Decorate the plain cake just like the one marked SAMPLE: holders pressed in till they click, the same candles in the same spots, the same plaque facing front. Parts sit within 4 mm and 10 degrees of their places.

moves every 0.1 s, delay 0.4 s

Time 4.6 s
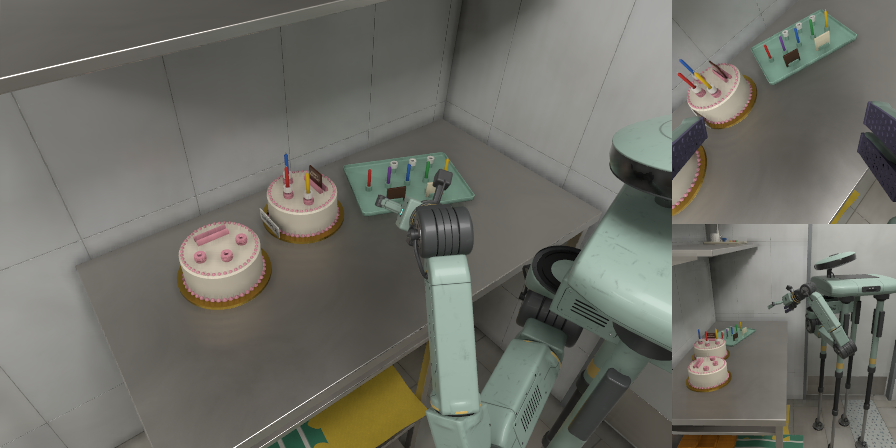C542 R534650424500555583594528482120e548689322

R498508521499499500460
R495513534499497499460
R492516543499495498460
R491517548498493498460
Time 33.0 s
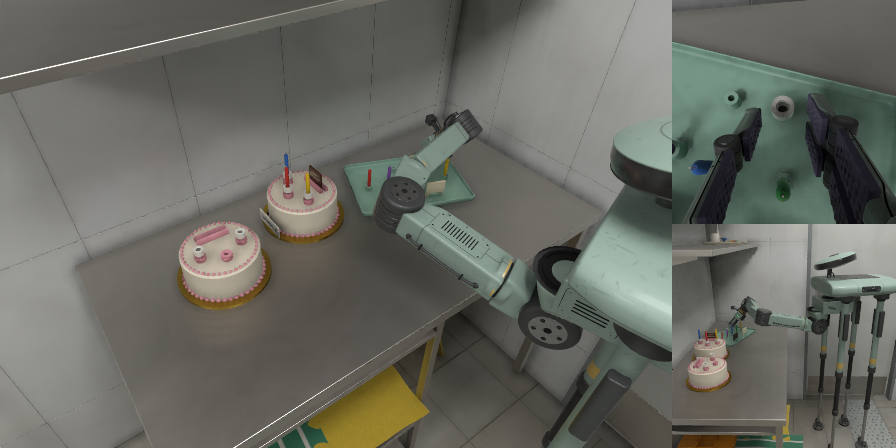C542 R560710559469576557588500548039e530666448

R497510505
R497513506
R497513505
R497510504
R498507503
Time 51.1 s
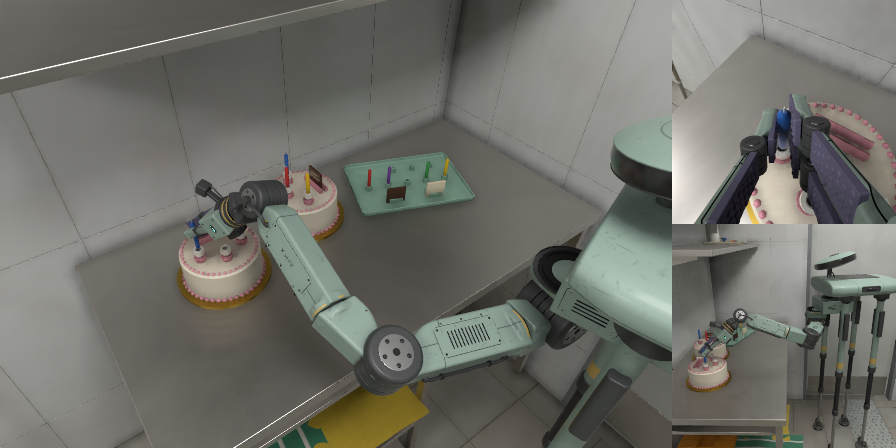C542 R420682446429562533541499591008e518675361

R500502500
hold
hold
R500502500500500500516
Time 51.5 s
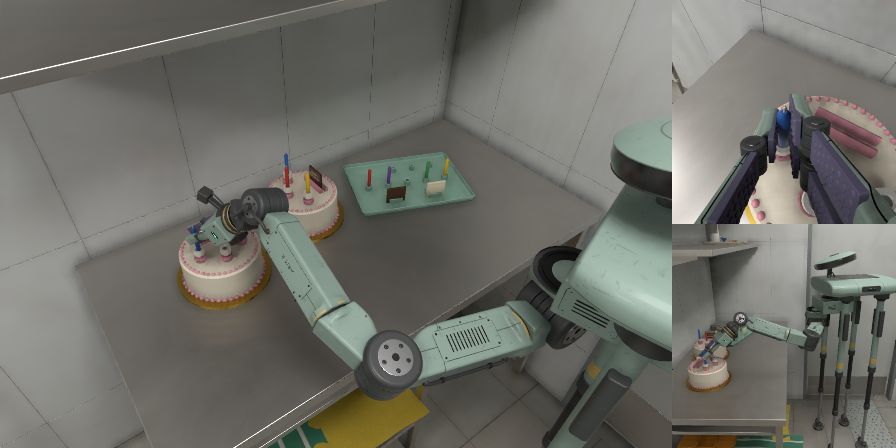C542 R420686446429562533541499591008e518678360

hold
hold
hold
hold
hold
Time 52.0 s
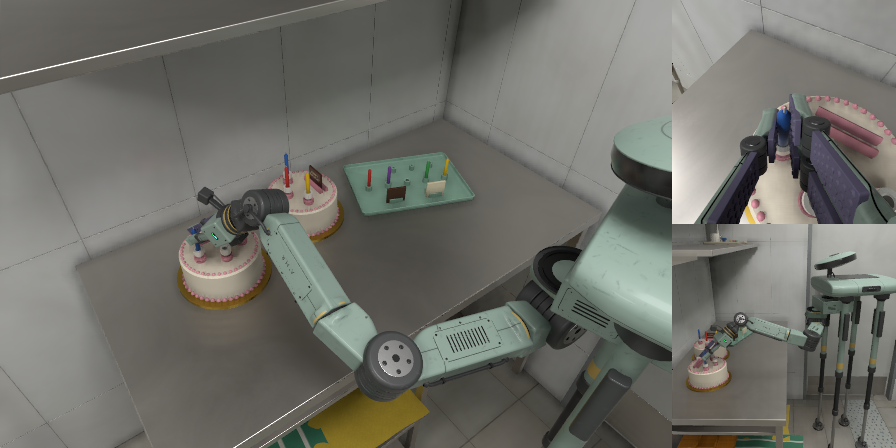C542 R420686446428562533541500591009e518678360

R504497498
R510491495
R517485493
R522482491
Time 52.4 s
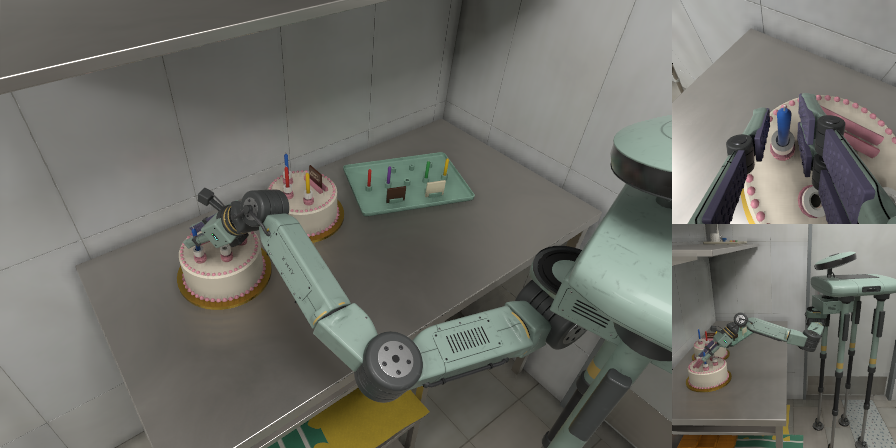C542 R420687446429562533541500591025e518678360

R528483496500501499500
R534487507500502499500
R539494518499503500500
R542500525499504500500
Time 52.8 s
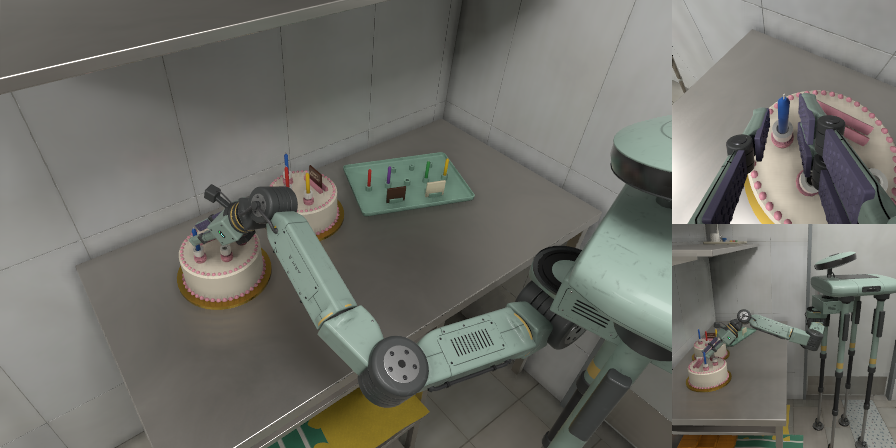C542 R425682443428562533541500591025e520676357

R543504530500506499500
R541505532500507499500
R540507534500507500500
R539508534500507500500e496496509
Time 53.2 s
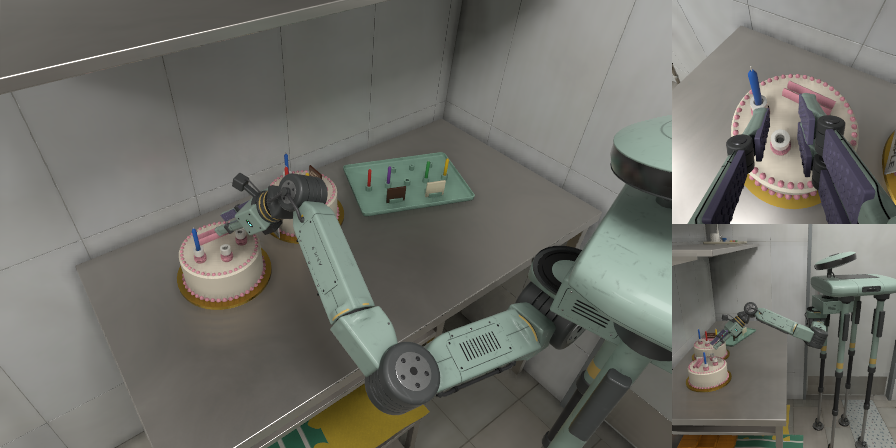C542 R441678448430562535544500590025e523673352

R539508534500506499500
R540508534500507499500
R539509534500507499500
R538510535500507500500
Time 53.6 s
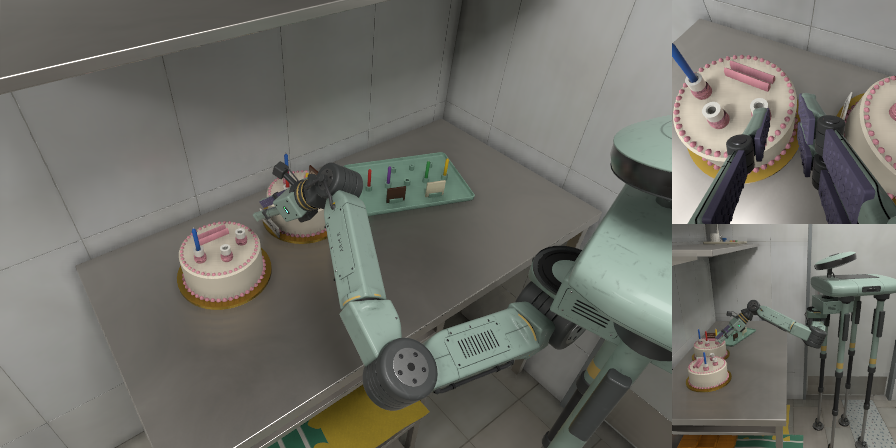C542 R459680462433562542553500585025e522673353

R538509535500507500500
R538509535500507500500
R539510536500507499500
R538510535500506499500
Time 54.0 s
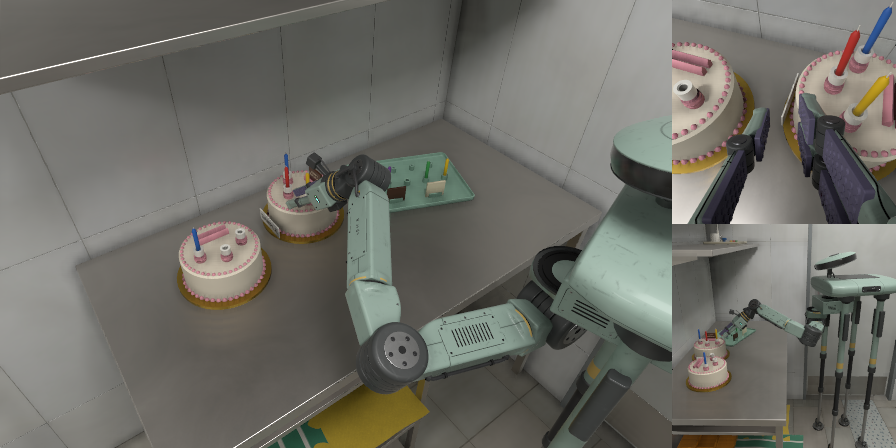C542 R479684479439562549562500578025e518671362

R538511535500506500500
R536511535500507500500
R536511536500507500500
R536512536500507500500
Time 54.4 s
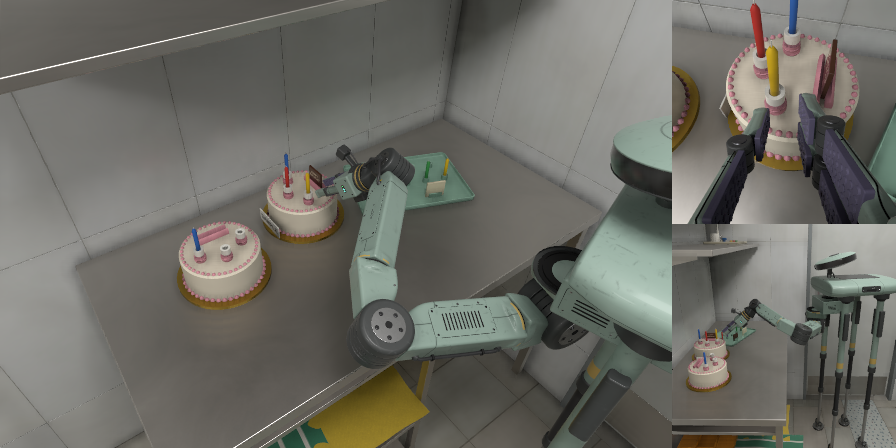C542 R496689494444562554569500572025e514670374

R535513536500507500500
R534514536500506500500
R531515536501504500500
R525518534501503499500e503504538
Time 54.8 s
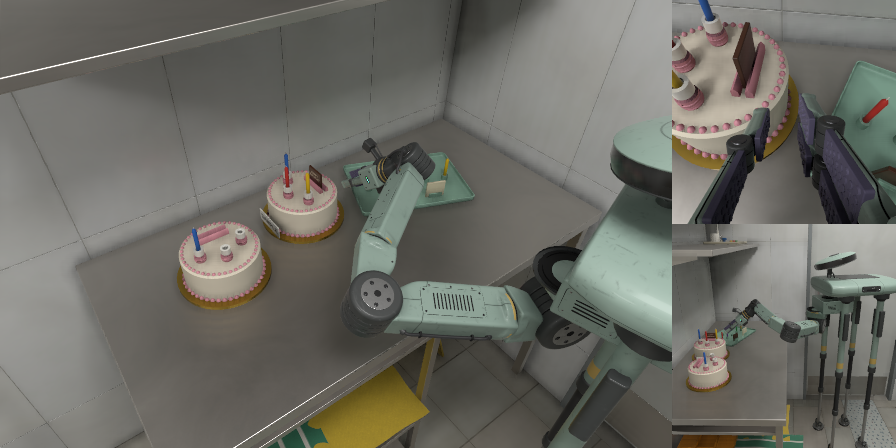C542 R510693508449562559575500566025e512670386

R517518529
R507514519500501500500
R501510511
R499504504
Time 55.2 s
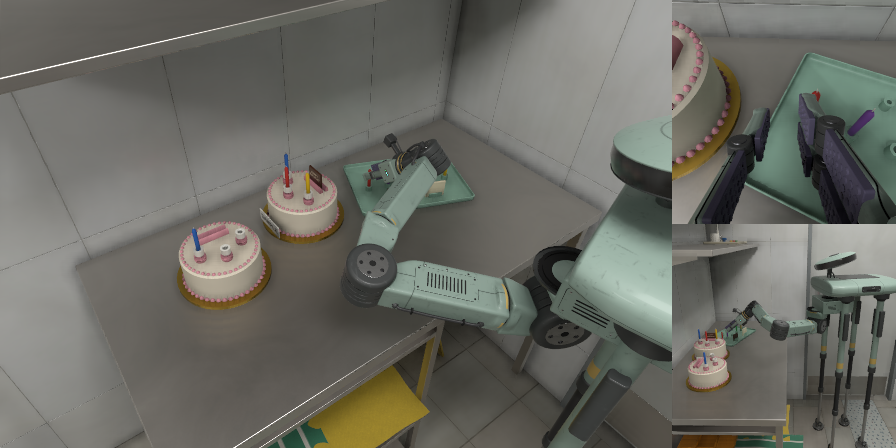C542 R524700524453562563580500560025e512671403

hold
hold
hold
R495506505
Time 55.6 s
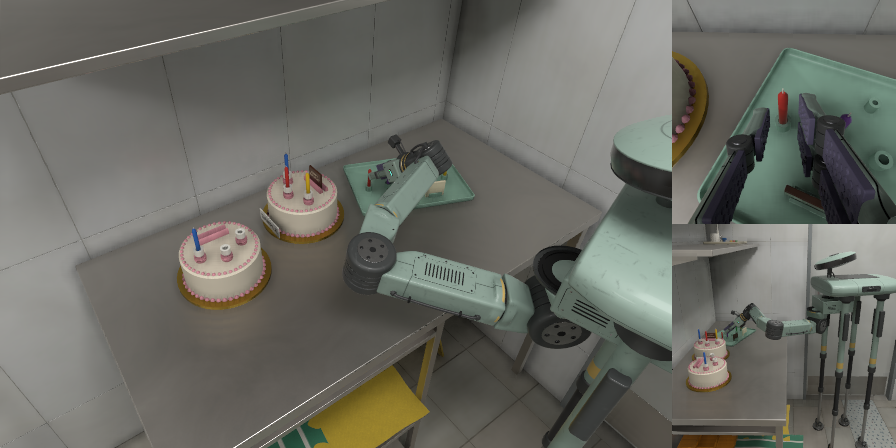C542 R527705532454563563581500559025e513673413

R491511510
R490513512
R491512512
R493509510
R495507507
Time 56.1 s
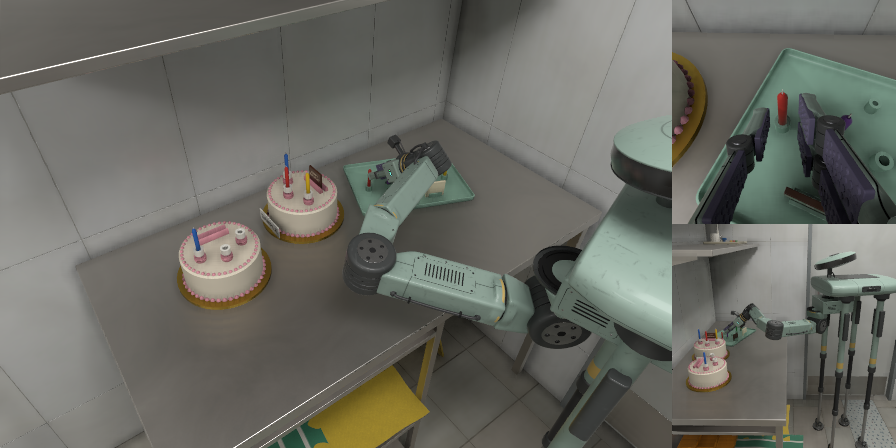C542 R526706532454562563581500559025e513674413

R497504503
R499501501
hold
R500499500500500500475
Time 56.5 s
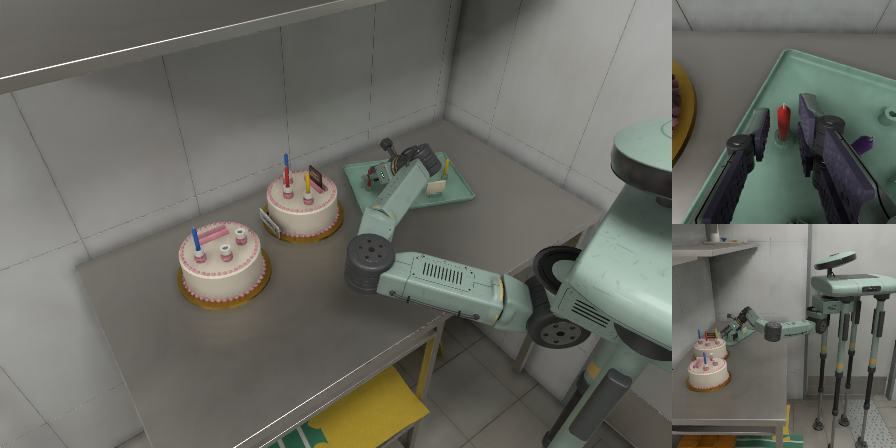C542 R522711537454563563581500559025e513677416

R500500500
hold
hold
hold
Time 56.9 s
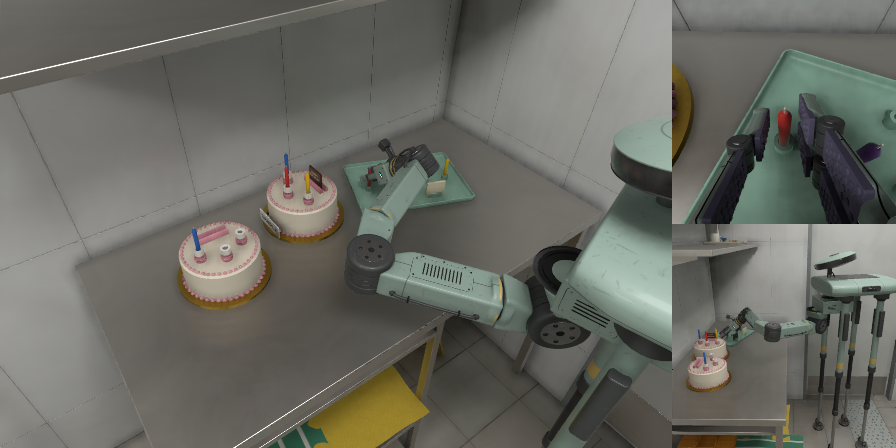C542 R522712538454563563581500559025e513678417

hold
hold
hold
hold
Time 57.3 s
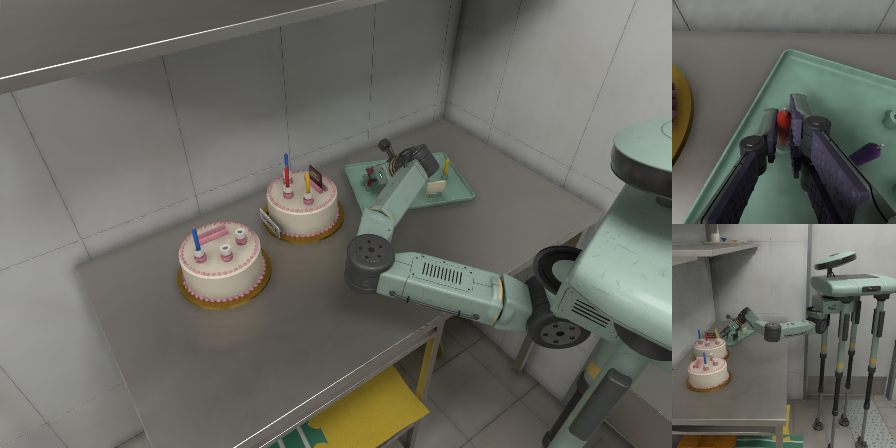C542 R522712538454563563581500559009e513678417

hold
R500492500
R500485500
R500480500
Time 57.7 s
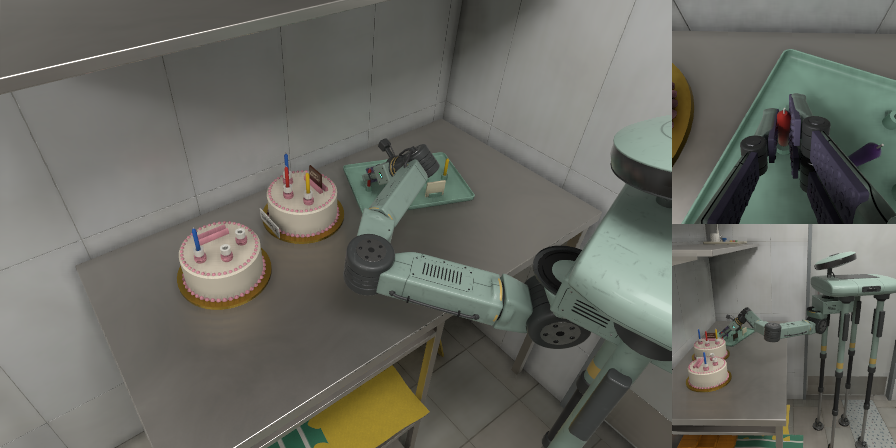C542 R522712538454563563581500559008e513678417

R500478499
R497473491500499500500
R494472481500498500500
R488474469500497500500e498484472
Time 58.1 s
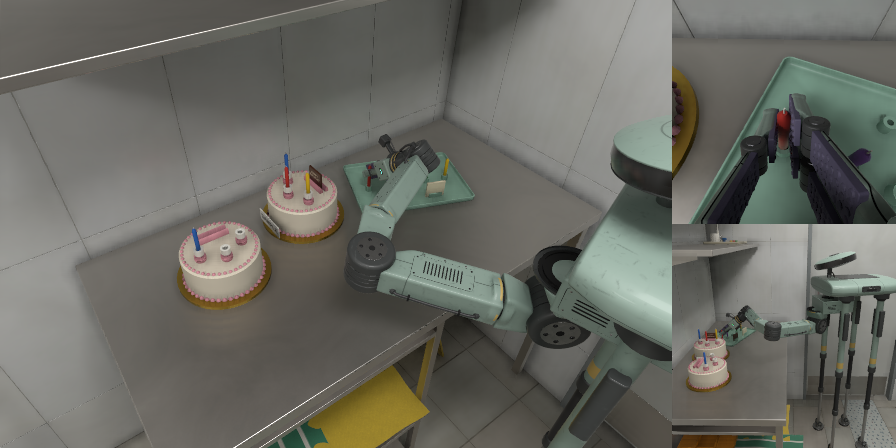C542 R522708538454563563581500559008e513676417

R482478460500496500500
R478481456500494500500
R476484457500493500500
R474487458499493500500
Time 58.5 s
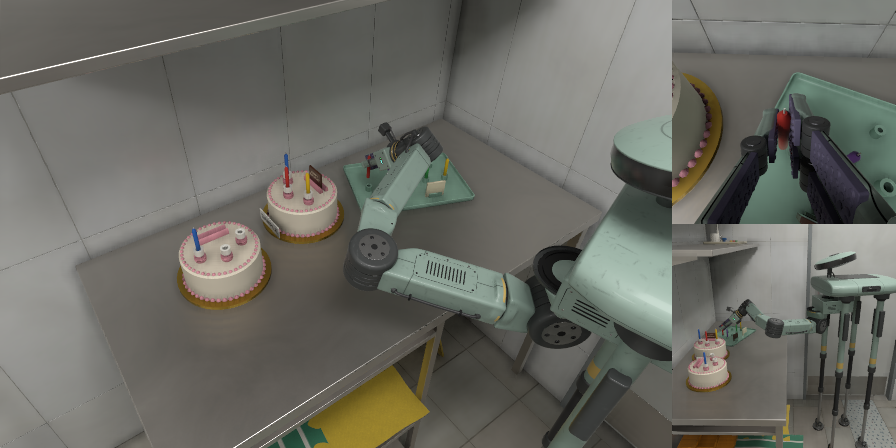C542 R520696532453562563580499560008e513671413

R471488458499493500500
R470488459500493500500
R469488459500493500500
R467489459500493500500
